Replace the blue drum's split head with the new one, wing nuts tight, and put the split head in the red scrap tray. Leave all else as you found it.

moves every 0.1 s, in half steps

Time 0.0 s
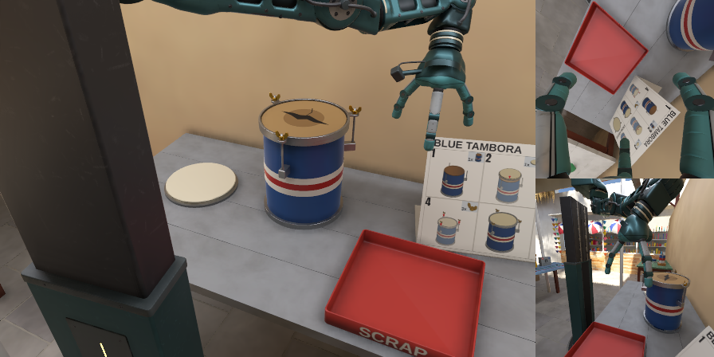C534 R581604454500600500533500594148t500416653i573542653m427542653e525539447

hold
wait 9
B505500499
B518500496
B531500493
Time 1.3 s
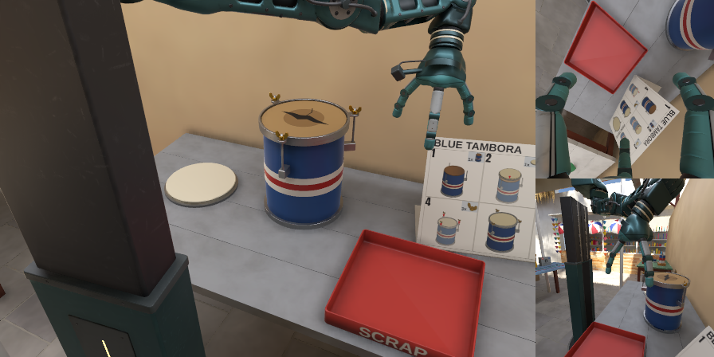C534 R581604454500600500533500594148t500416653i573542653m427542653e526539450

B536500492
B530500494
B515500497
hold
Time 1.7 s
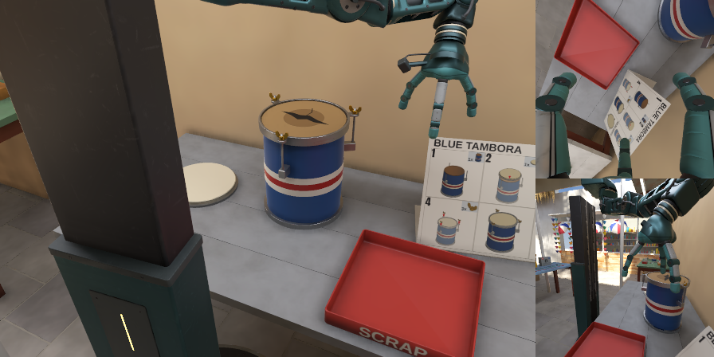C534 R588605468500600499535501594148t500416653i573542653m427542653e531539460

hold
hold
hold
hold
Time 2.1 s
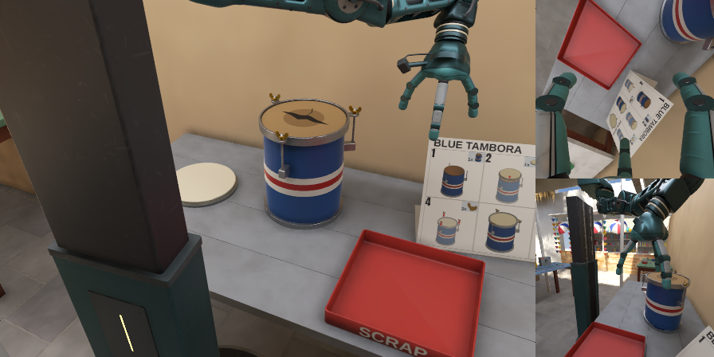C534 R586603462501600501535499594148t500416653i573542653m427542653e531539459

hold
hold
hold
hold
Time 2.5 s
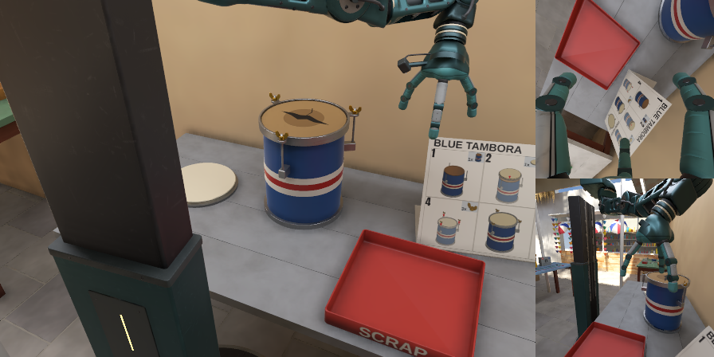C534 R587604465500600500535500594148t500416653i573542653m427542653e531539459

R492502516502490499500t500503500i498499500m502499500
R490510546503480500500t500508500i493496500m507496500
R482518575503468500500t500512500i490494500m510494500
R479520593503460500500t500510500i491495500m510495500
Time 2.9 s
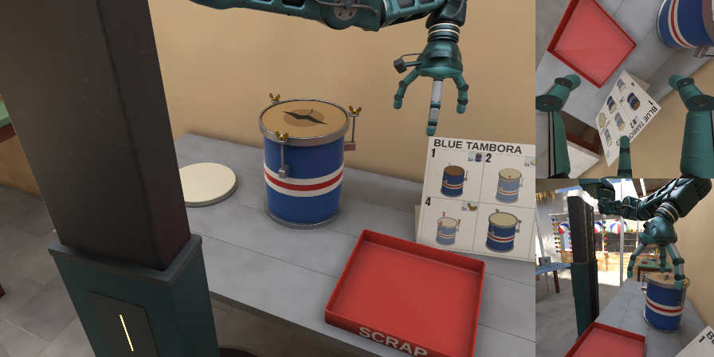C534 R585606473500600502522498598136t500424653i566538653m434538653e528544463

R469522597502456499500t500508500i491495500m509495500
R466518593503454498500t500505500i491495500m509495500
R462520591503454500500t500505500i491495500m509495500
R460518592503454500500t500506500i491495500m509495500
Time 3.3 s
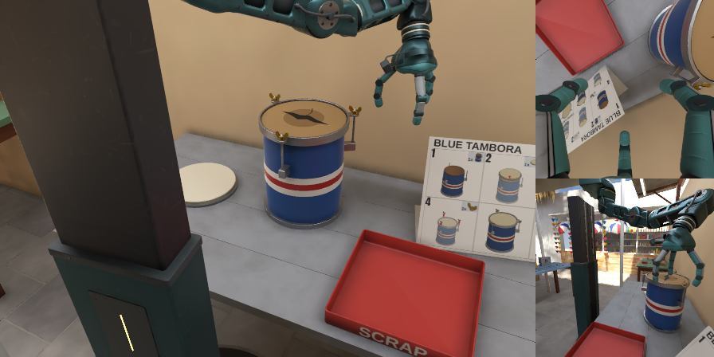C534 R578610493500600503488497599113t500433653i555532653m445532653e520549474

R455518591502454499500t500507500i491495500m509495500
R449520588499452498500t500508500i490494500m510494500
R444518584499452498500t500508500i490494500m510494500
R442514581499452498500t500508500i490494500m510494500
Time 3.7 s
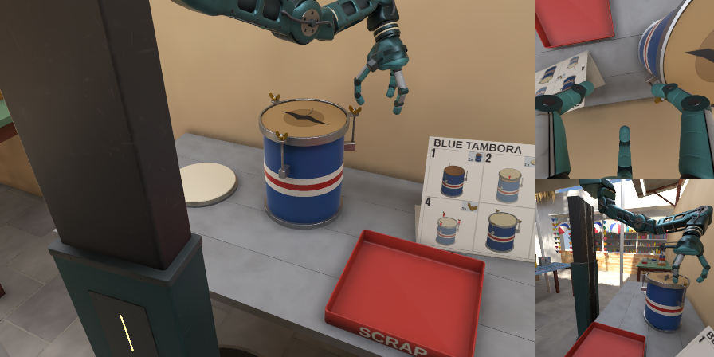C534 R567614512499600502454497589089t500442653i544525653m456525653e510556483

R443514570499456498500t500508500i490494500m510494500
R449512558499462498500t500508500i489494500m511494500
R459510542499472498500t500510500i489494500m511494500
R472506529499480498500t500512500i489494500m511494500
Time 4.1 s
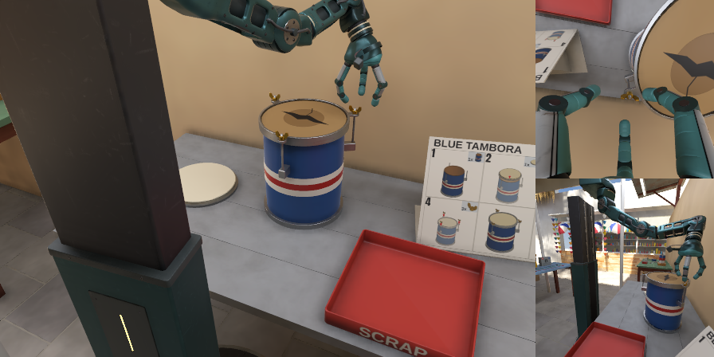C534 R556617525500600501431499573064t500453653i532518653m469518653e501561487

R485502514t500512500i489493500m511493500
R495500504500496500500t500513500i488493500m511493500
Rt500513499i494497499m506497499
Rt500513499i494497499m506497499
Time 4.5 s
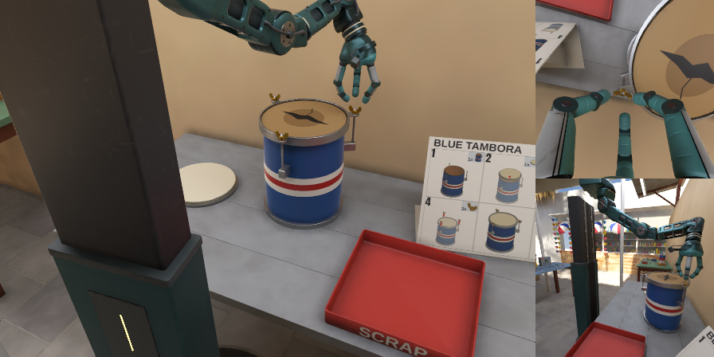C534 R554617527500600500428500569034t500469653i519511653m481511653e499562488

Rt500513500
Rt500505498i490494496m510494496
Rt500500501i499500500m501500500
Rt500501500i500500501m500500501
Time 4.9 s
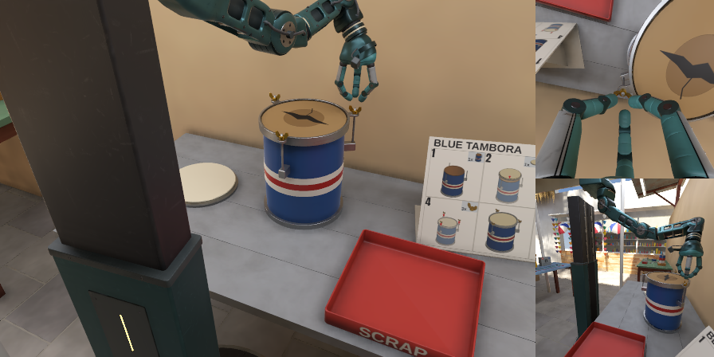C534 R554617527500600500428500569017t500478652i513507651m487507651e499562488

Rt500514495i488493493m512493493
Rt500501500i502501501m498501501
Rt500500501
hold
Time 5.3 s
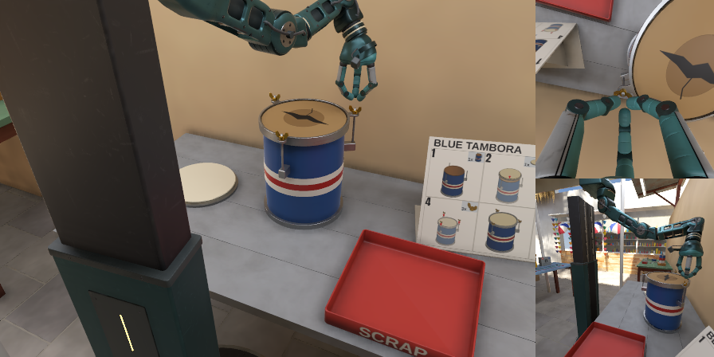C534 R554617527500600500428500569010t500484651i510506650m490506650e499562488

R496504498t500499501
R491514492
R487524487
R493530491
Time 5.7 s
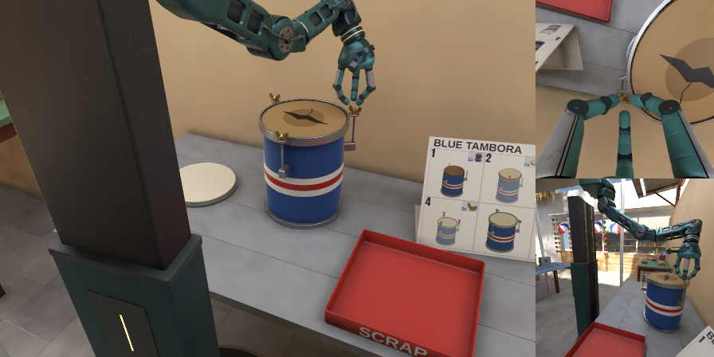C534 R553620525500600500428500569020t500482652i516509652m484509652e498566486

R496530495
R499524498
R500516500
Rm501499500
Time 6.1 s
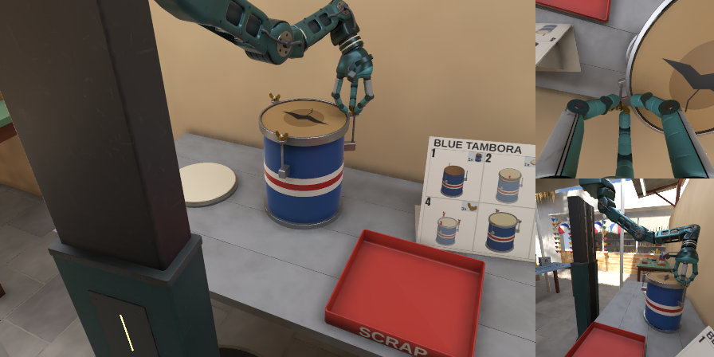C534 R552625525500600500428500569021t500482652i516509652m483510653e497567486

hold
hold
R499498498500488500500m502499499
R500500497500474500500
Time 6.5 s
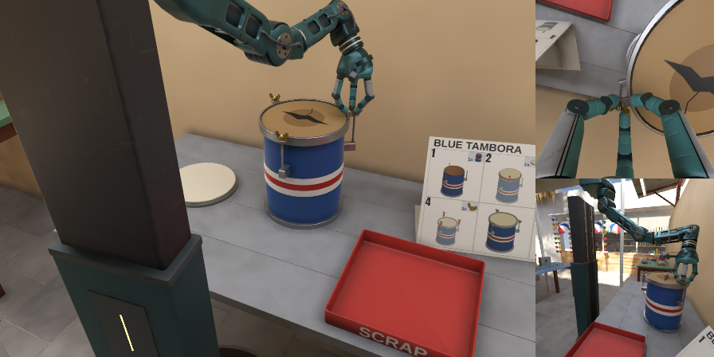C534 R552625525500600500426500567021t500482652i516509652m483510653e497567485

R500500497500468500500
R499500496500468500500
R499500496500468500500m503498499
R499500496500468500500
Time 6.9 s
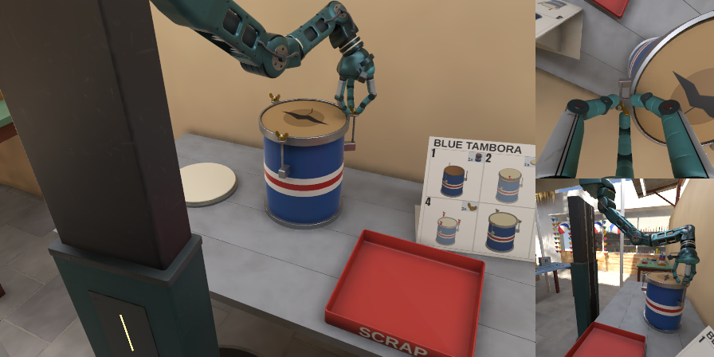C534 R553625524500600501411500545022t500482652i516509652m482510653e495573482

R499500496500468500500m505497498
R498500494500468500500
R496500495500468500500
R496502495500468500500m507496497
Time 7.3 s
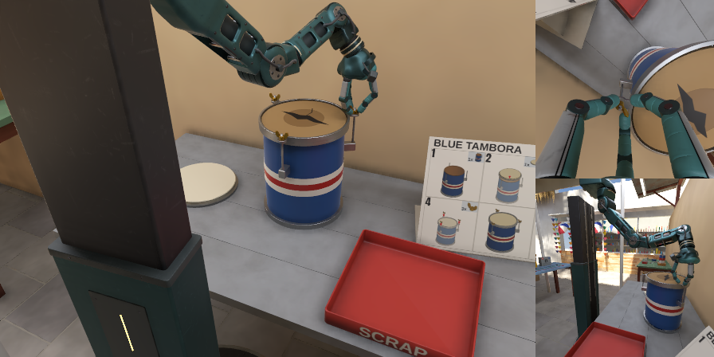C534 R554625524501600501403501523024t500482652i516509652m480512654e493577478

R496502495498468501500m509495496
R495502497498466501500m510494496
R495502497498466501500m511494495
R496502495500466500500m512493495
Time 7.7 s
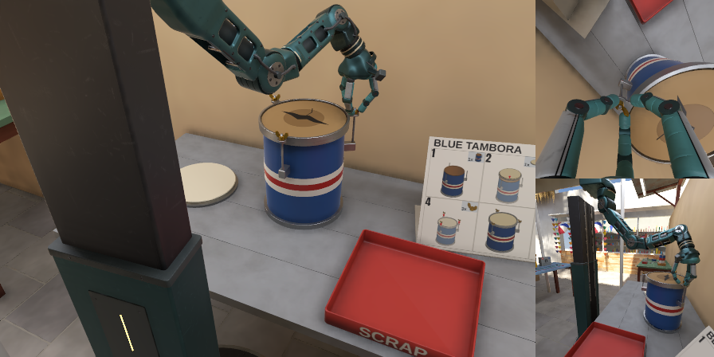C534 R554625524501600501400501501023t500481652i516509652m481511653e492579476

R496500495500466500500
R498500494500468500500t500497500i502501500m508496496
R502498496500480500500m504498497
Ri502501500m502499498
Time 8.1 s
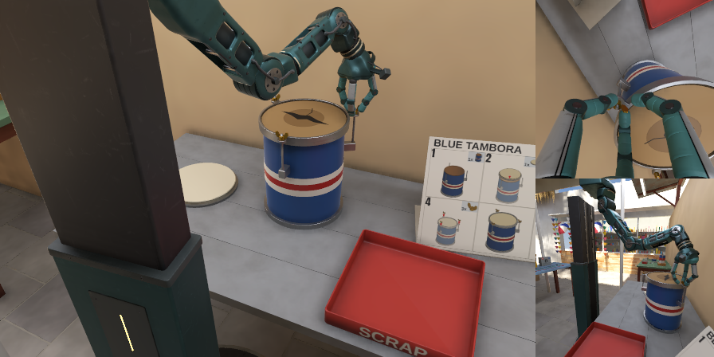C534 R554625523501600500402501482022t500479652i517510652m486508651e492581473

Rm501499498
Rt500498500i503501500m499501499
R501498504t500497500i503502500m497502500
R502498509t500498500m496502500
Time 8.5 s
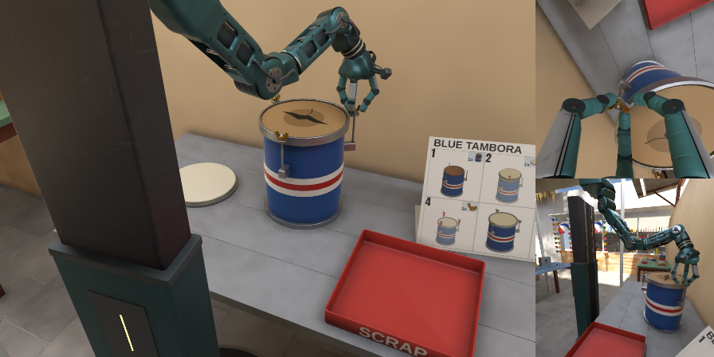C534 R554625524501600500402501482027t500476652i520512652m484509650e492581473

R503500510t500495500i504503500m493504501
R502502509t500496500m493504502
R502500506
hold
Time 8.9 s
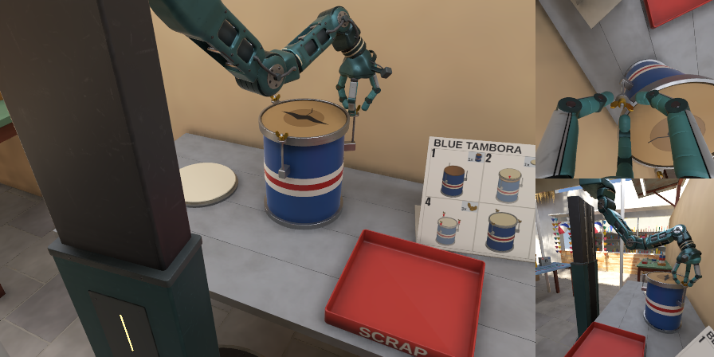C534 R554625525500600500402501483037t500472653i523513653m477513652e493580474

hold
hold
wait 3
R490500477
R480500462
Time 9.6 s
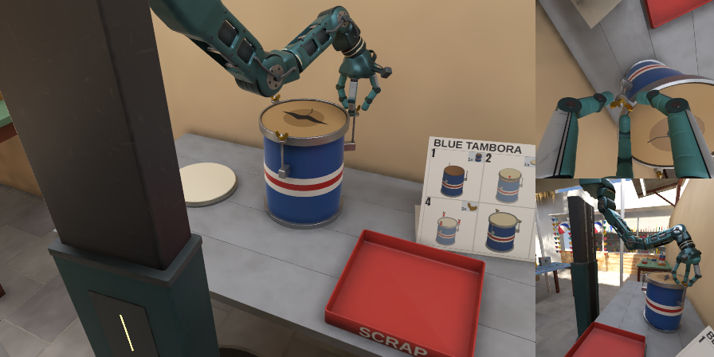C534 R554625524501600500402501482038t500472652i524514653m477514652e492581473

R478500507
R488498560
R531498547
R564500501t500501500
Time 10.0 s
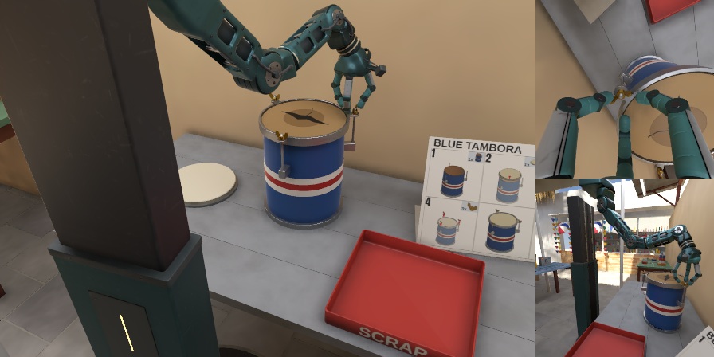C534 R553625528501600500402501482039t500472653i524514653m476514652e493578477

R526500455
R465500446
R447502493
R469496555
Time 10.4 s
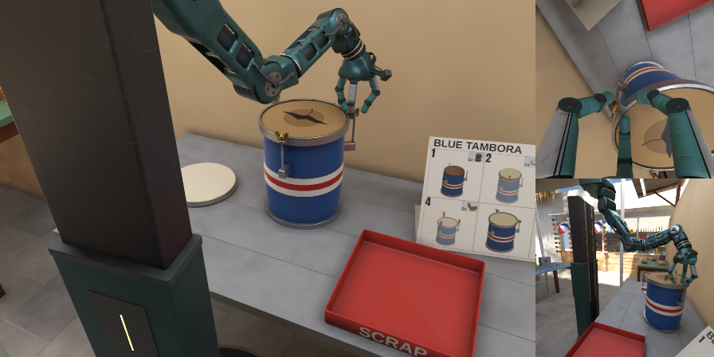C534 R553625521500600501402500483040t500473653i524514653m475515653e491582472

R524498547
R564504498
R527504453
R464500441
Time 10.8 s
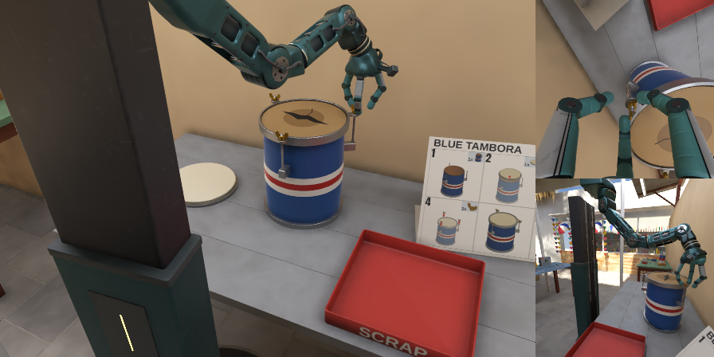C534 R558625525500600501402501483040t500473653i524514653m474515653e495578475

R444498493
R465496553
R524496547
R564502504
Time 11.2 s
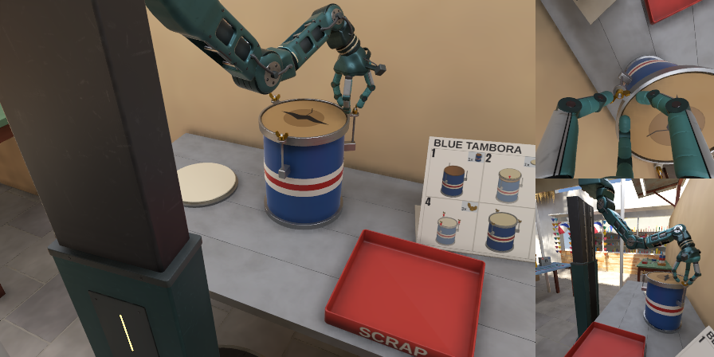C534 R553624528501600501402501483040t500472653i524514653m476514653e493578477

R530504457
R468500446
R445498497
R466494557
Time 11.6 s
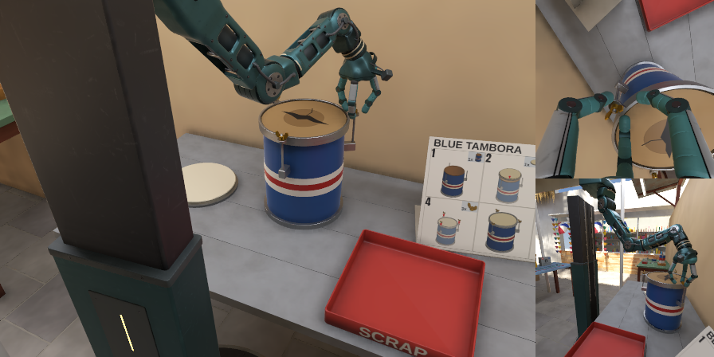C534 R553625522500600501402500483039t500472653i524514653m476514653e491583472

R523498548
R566504500
R530504454
R469500443
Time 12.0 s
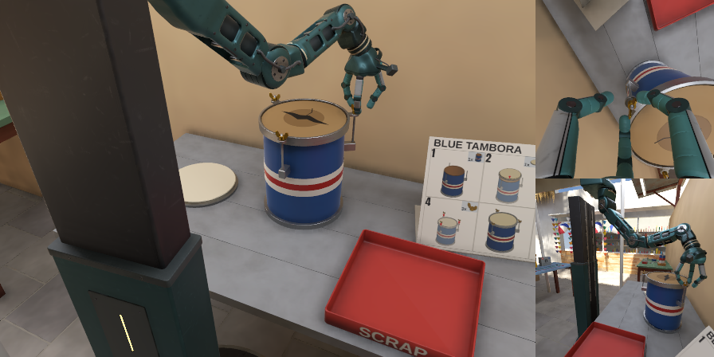C534 R558624526501600501402501483041t500472653i524514653m474515653e495578475

R445500492
R465496553m503498499
R521496547
R562502502
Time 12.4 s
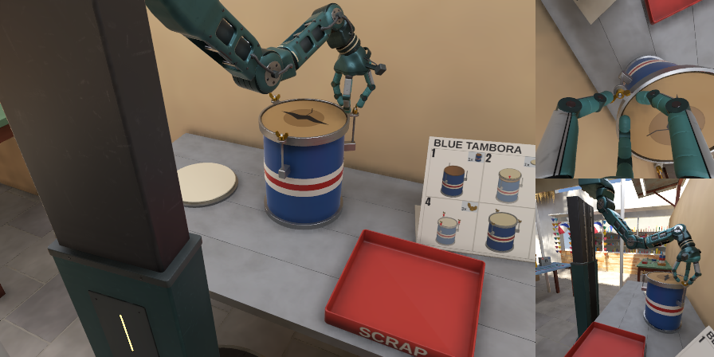C534 R553624528501600501402501483039t500472653i524514653m476514652e493578477

R530504457
R468500446
R446498496
R466496557
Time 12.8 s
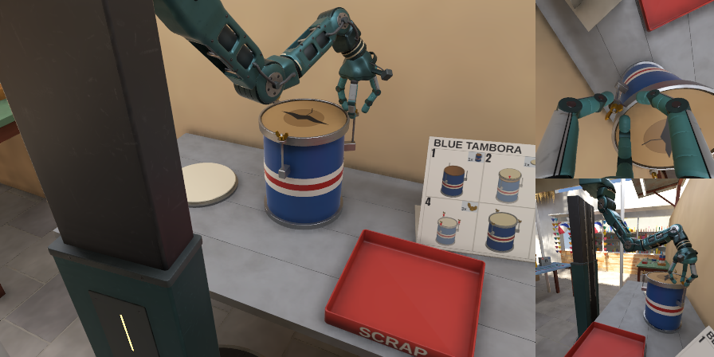C534 R553624522500600501402500483039t500472653i524514653m476514652e491583472

R523498548
R566504500
R530504454
R469500443
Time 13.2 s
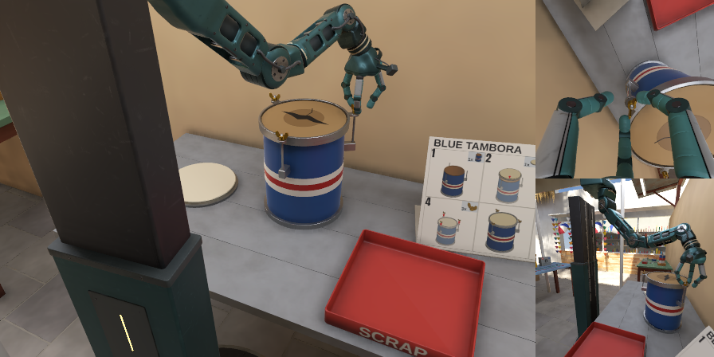C534 R558624526501600501402501483041t500472653i524514653m474515653e495578475

R445498492m502499500
R465496553
R521498547
R564502504
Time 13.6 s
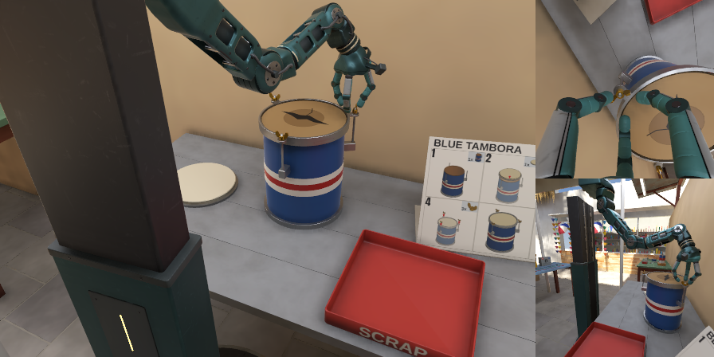C534 R551624528501600501402501483040t500471653i524514653m476514653e493578477

R530504457
R468500446
R446498496
R466494557
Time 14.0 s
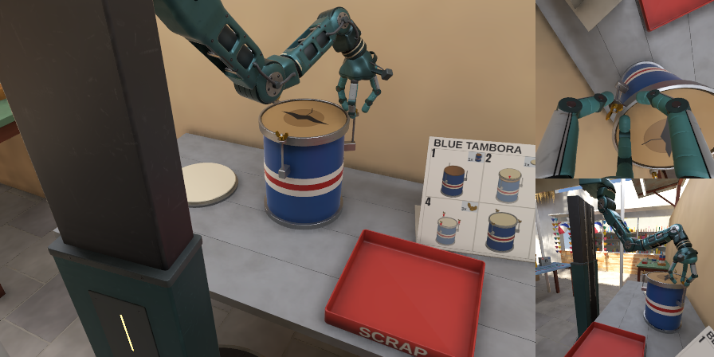C534 R553624522500600501402501483039t500472653i524514653m476514653e491582472

R521498547
R566504500
R530504454
R470500439
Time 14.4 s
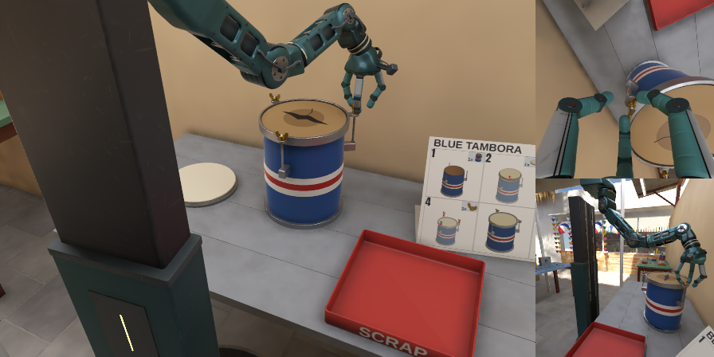C534 R558624526501600501402501483041t500472653i524514653m474515654e495578475

R462500471
R488498520m504498499
R503496533m503498499
R505502519m501499499
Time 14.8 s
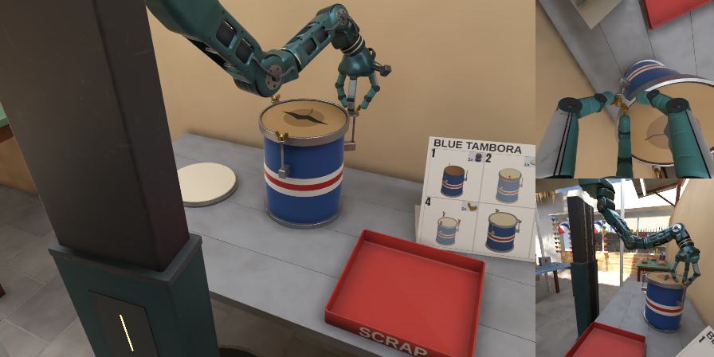C534 R554623524501600501402501482039t500472653i524514653m476514653e493580474

hold
hold
hold
hold
